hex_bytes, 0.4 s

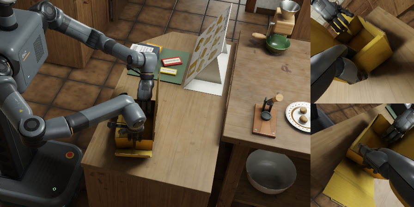R -43 1306 1025, 1 94 -33, 3 33 94, 0, tips 67 95 80, 27 81 105, 6 85 111, -16 79 106. L -3 1354 1293, 4 100 -2, 8 2 100, 22, tips 17 -39 124, 26 -78 125, 6 -77 125, -15 -73 121. Base. Camera 2179, 3 72 70, 100 -4 0

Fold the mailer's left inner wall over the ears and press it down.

800800800800800800FFF800800800800800800800800800800800800800800800800800800FFF8336D077480083B8008008518008008318017FF800804
